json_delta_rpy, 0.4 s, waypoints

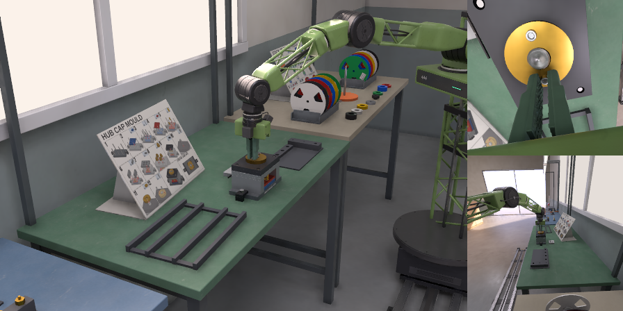R 1139 278 113, 0 0 -100, -66 75 0, 9. Base. Camera 1749 1817 788, -31 -88 -37, -94 34 -2

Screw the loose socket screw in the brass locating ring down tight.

{"arm": {"position": {"x": 0.0, "y": 0.0, "z": 1.0}, "rotation": {"roll": 0.0, "pitch": 0.0, "yaw": -1.6}, "grip": 0.00}, "base": {"forward": 0.1, "left": -0.1, "turn_left": 0.0}}
